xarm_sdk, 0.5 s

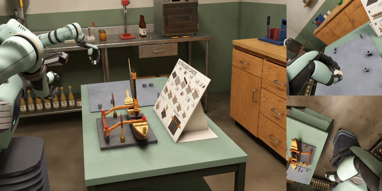R 339 -385 382, 34 93 -15, -28 -5 -96, 20, tips 13 23 105, 20 56 106, 5 56 105. L 481 448 257, 2 0 -100, -85 -52 -2, 9, tips 12 -28 104, 20 -50 105, 5 -50 105. Base. Camera 429 -1277 626, 17 93 -32, 98 -19 -5
right.set_servo_cartesian([339.5, -384.6, 381.7, -99.0, 14.0, -22.4])
right.set_gripper_position(210)
right.move_thumb(12.8, 23.0, 104.6)
right.move_index(19.8, 55.5, 105.5)
right.move_middle(5.4, 55.6, 105.4)
left.set_servo_cartesian([481.1, 448.3, 256.9, -178.8, -0.7, -58.8])
left.set_gripper_position(95)
left.move_thumb(12.3, -28.2, 104.4)
left.move_index(19.6, -49.8, 105.0)
left.move_middle(4.8, -49.8, 104.9)
base.move(0.0, 0.0, 0.0)

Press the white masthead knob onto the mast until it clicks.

right.set_servo_cartesian([339.4, -385.0, 381.7, -98.9, 14.0, -22.4])
right.move_thumb(12.4, 23.6, 104.2)
right.move_index(19.8, 55.6, 105.5)
right.move_middle(5.7, 55.5, 106.0)
left.set_servo_cartesian([509.8, 334.2, 287.8, -179.0, -1.4, -67.7])
left.set_gripper_position(0)
left.move_thumb(11.9, -34.4, 102.6)
left.move_index(19.1, -47.0, 104.4)
left.move_middle(4.7, -45.9, 103.2)
base.move(-0.1, 0.1, 0.0)
